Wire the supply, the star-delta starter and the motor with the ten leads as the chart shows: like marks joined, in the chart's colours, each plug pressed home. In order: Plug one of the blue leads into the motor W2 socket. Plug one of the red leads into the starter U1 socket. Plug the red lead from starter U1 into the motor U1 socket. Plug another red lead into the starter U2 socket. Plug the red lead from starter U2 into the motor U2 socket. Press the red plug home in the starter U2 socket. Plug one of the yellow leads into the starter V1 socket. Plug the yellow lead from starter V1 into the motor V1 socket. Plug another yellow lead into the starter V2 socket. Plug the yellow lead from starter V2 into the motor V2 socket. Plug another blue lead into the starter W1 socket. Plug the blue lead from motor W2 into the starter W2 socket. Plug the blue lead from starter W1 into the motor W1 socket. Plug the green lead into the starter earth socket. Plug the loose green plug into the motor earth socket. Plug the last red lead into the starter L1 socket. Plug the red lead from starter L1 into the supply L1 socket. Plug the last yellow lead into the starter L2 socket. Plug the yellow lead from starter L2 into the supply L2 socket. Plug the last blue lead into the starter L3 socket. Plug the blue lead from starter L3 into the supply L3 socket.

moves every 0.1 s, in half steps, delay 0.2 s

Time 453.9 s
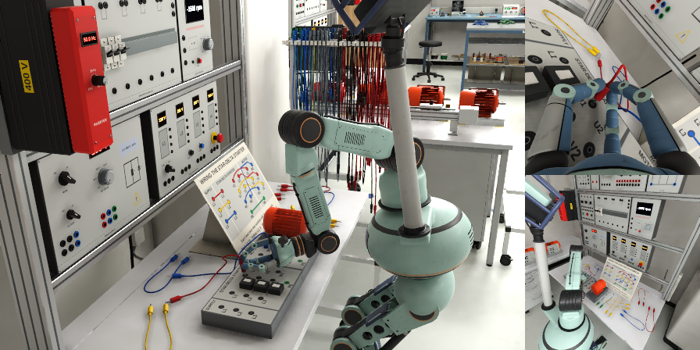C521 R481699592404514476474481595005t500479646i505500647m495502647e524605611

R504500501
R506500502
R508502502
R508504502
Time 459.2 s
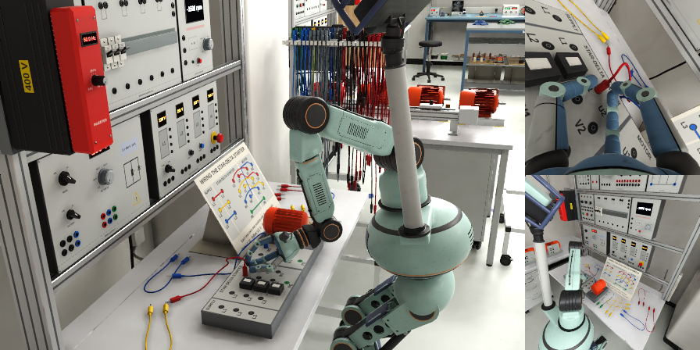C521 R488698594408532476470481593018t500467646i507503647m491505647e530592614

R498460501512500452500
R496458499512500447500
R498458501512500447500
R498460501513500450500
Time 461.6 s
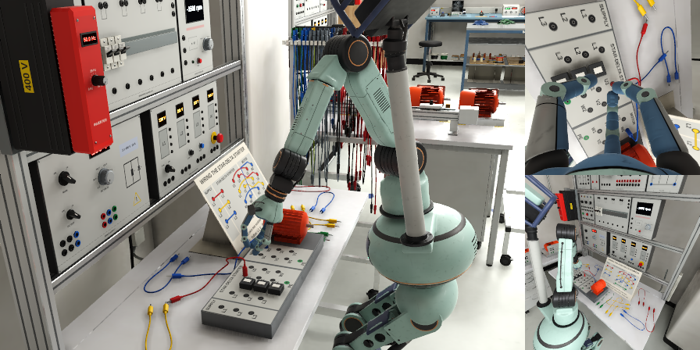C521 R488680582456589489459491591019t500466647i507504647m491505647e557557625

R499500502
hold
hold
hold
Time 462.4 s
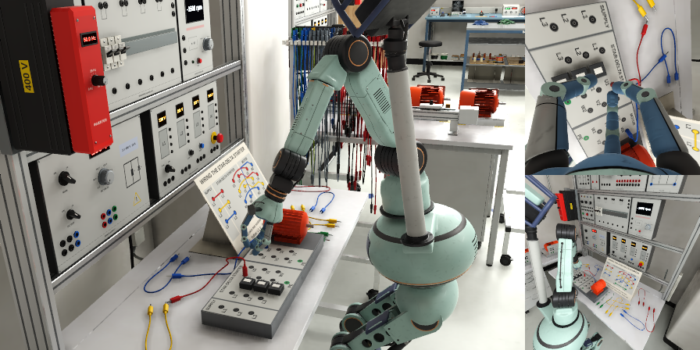C521 R487680582455588487455490589019t500466647i507504647m491505647e557557625

R458484502504452514500
R451482502506448516500
R443480502506444523500
R441482501507442525500
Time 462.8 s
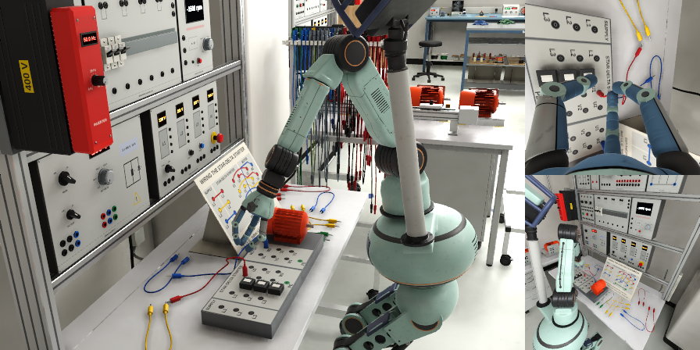C521 R480677582453585476433484572019t500466647i507504647m491505647e556557627

R439486501510440528500
R442492499510442530500
R442498497511440533500
R443502496515436534500
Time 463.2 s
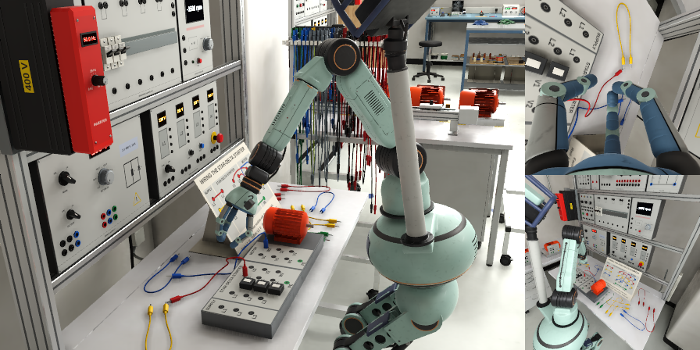C521 R466673581451577458413462531019t500466647i507504647m491505647e549561631

R445510494518436530500
R450514491519436527500
R455518491520434525500
R459522490522434523500
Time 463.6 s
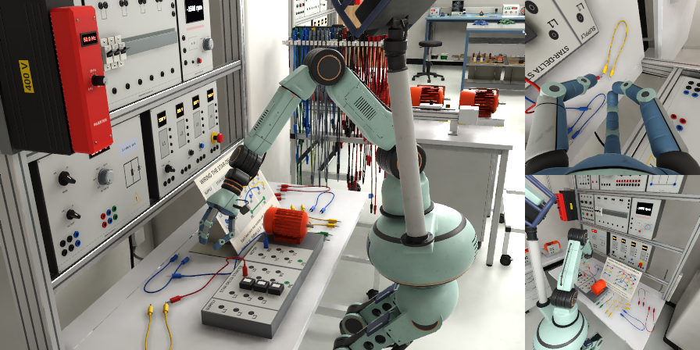C521 R455675580457572446418443489019t500466647i507504647m491505647e542566632

R465524492527438523500
R467524490529438521500
R467526490532438520500
R469528491534440519500
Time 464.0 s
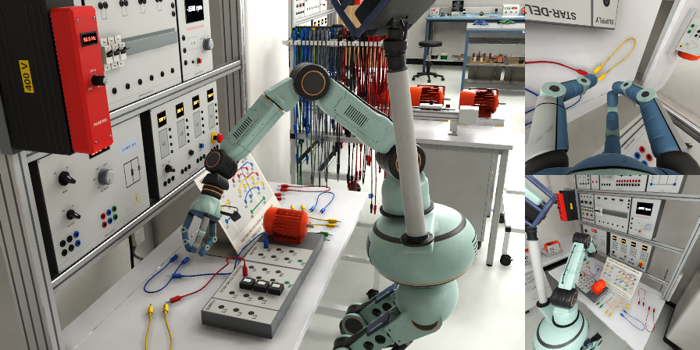C521 R447680577472577442447437443019t500466647i507504647m491505647e531576631

R472528490537440517500
R474530488539440516500
R478536489539442516500
R479538492540442514500
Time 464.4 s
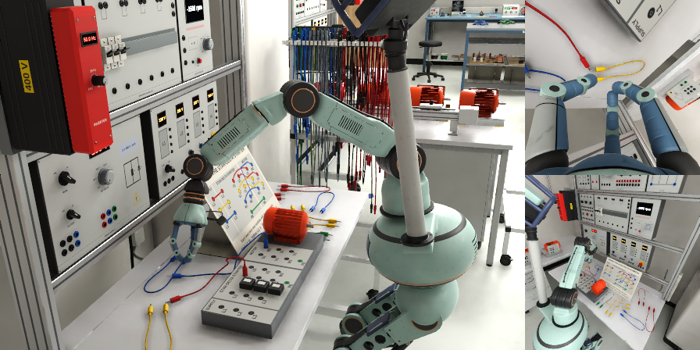C521 R441686575486588454489452413019t500466647i507504647m491505647e524587626

R484542491540440512500
R488546492539440510500
R488550492538438507500
R490550493534440504500
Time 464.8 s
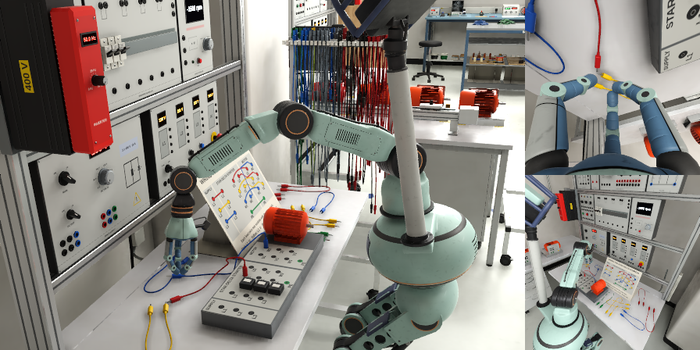C521 R437695574493597477535481409019t500466647i507504647m491505647e518601618

R493546494525458501500
R497534497512478502500
R498520499504492501500
hold
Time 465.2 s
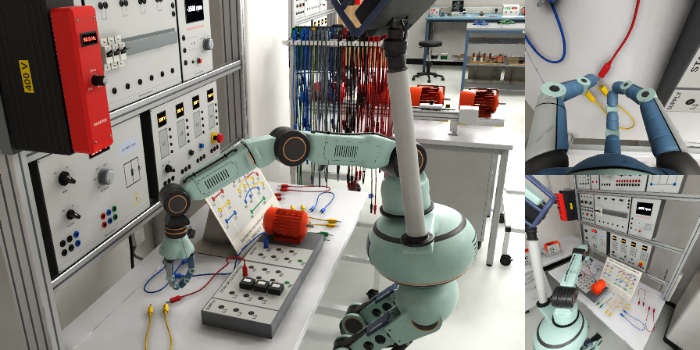C521 R435705573496600496567500426019t500466647i507504647m491505647e515617609

hold
hold
R505522512500496500500
R511542520500494500500
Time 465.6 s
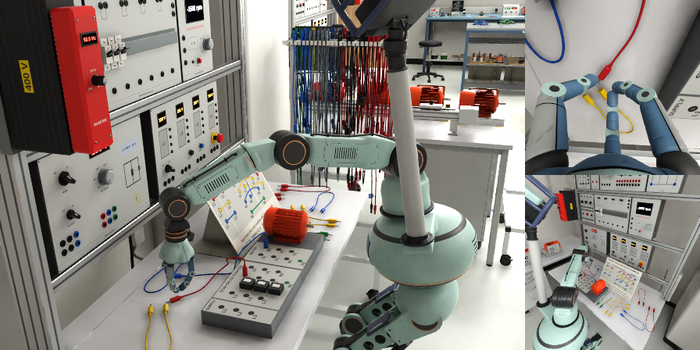C521 R435707573496600497569501427019t500466647i507504647m491505647e515619608

R510544515
R503536505
R500530500
R500524500
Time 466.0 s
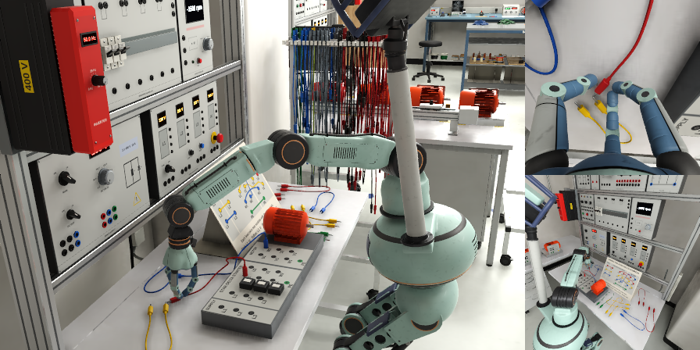C521 R437716576496600497571501429019t500466647i507504647m491505647e514621609

R500512500
hold
Ri502501501
Ri502502502
Rt500505500i497499501m504497500
hold
R500510500t500505500m505497500
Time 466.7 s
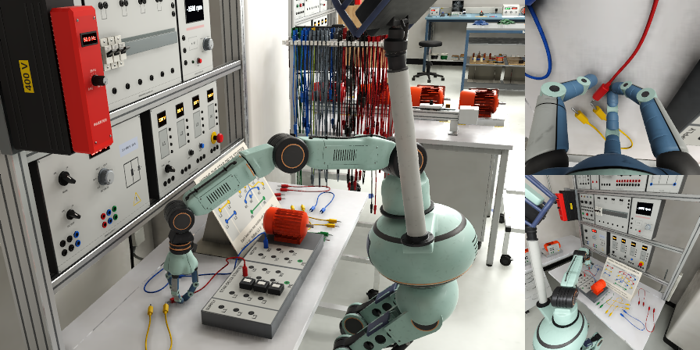C521 R437718576495600497570501429018t500466647i506503646m491505647e514622609

Rt500505500
Rt500505500
R499514502t500505500
Rt500505500i498500499
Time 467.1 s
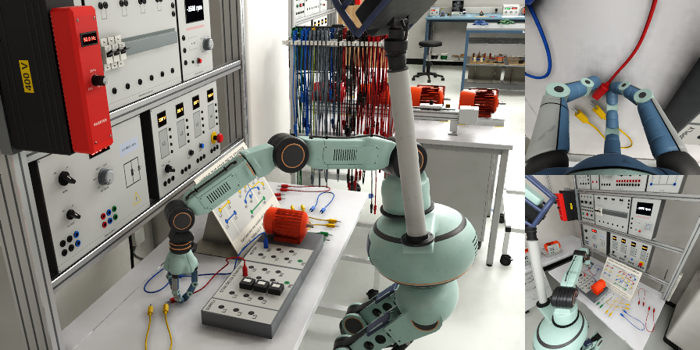C521 R437717576496600496571501429012t500472647i505502647m493503648e514622609

R499510502t500505500
R499506502t500501500
R499504502t500504498i492497496m508495495
R502500501t500508496i487493492m514492491
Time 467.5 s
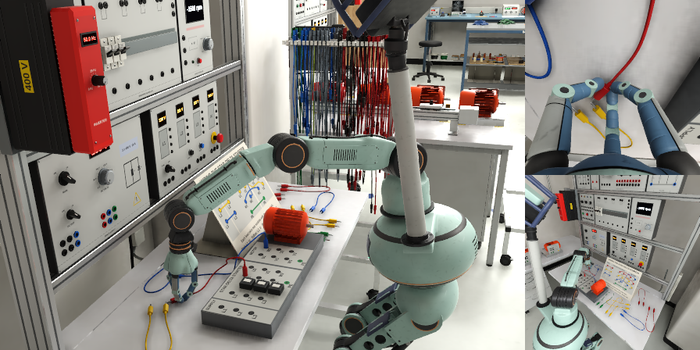C521 R437717576496600496571501429008t500478647i506502647m493504648e514622609

R500492500t500511495i484492489m517490488
R500484500i484492490
R500476500m516491490
R500470500
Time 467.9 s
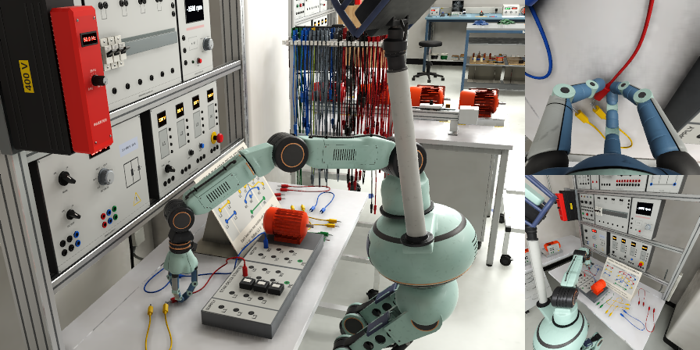C521 R437717576496600497570501429006t500479646i505501647m494503647e514621609

R500466500
R500470500
R500482500
hold
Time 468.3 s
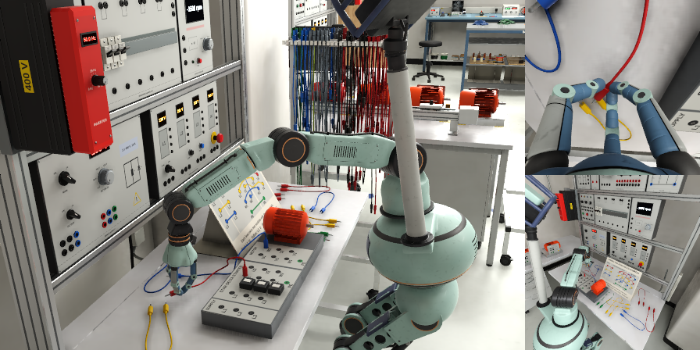C521 R437711576496600497571501429006t500479646i505500647m494503647e514617610

hold
R500482500498506501500t500512495i482492488m519490487
R501462502491516502500t500516492i477489483m524487482
R502448507480534503500t500517492i476489482m525487481
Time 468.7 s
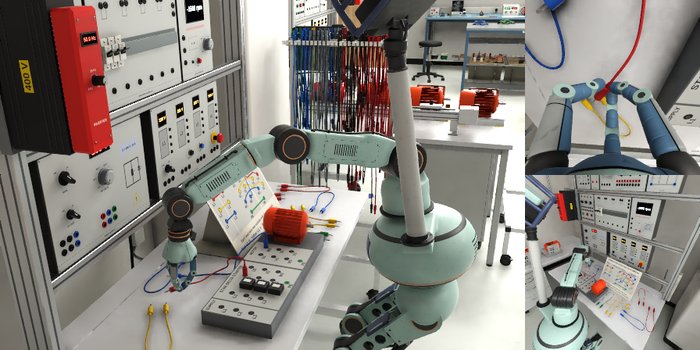C521 R437708576496600497570501429006t500479646i505500647m494503647e515615610

R503444509472552504500
R505440510467562505500
R505442510464564502500
R505444510464564502500t500514493i479490485m522488484
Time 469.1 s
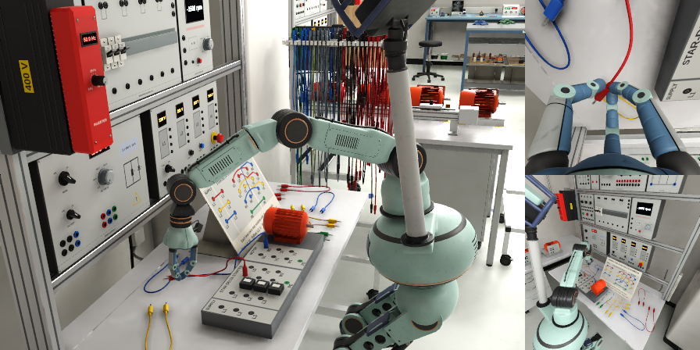C521 R437698577491598485551492414005t500480646i504500646m494503647e517603615

R505446512466564500500t500516492i477489483m524487482
R507444511466564500500t500511495i482492488m519490487
R507444511466564500500
R511444512468564501500t500513494i480491486m521488485
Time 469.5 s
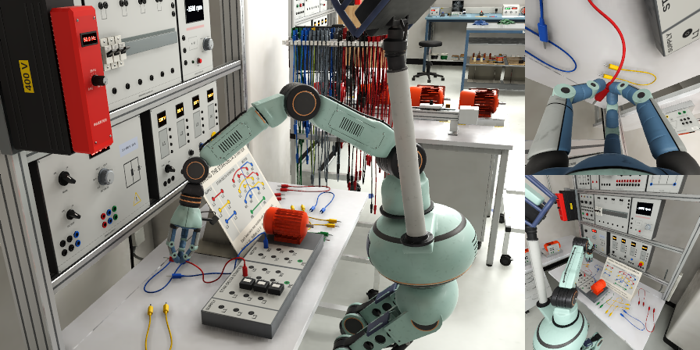C521 R438686579478592467506468405005t500480646i504500646m494503647e524587623

R516444511469564499500t500515493i478490484m523487483
R521444513469564499500t500517492i476489482m525486481
R526446516471566500500
R532448518471566500500
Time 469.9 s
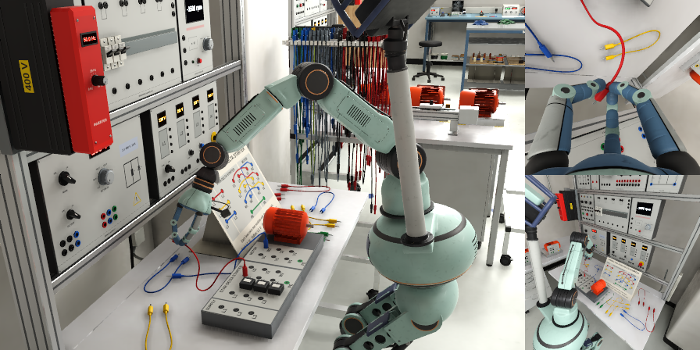C521 R440671581457582462458444429005t500480646i504500647m494503647e537571629

R538450520468564501500
R544454521465562504500
R551460526465562504500
R555468527463558504500
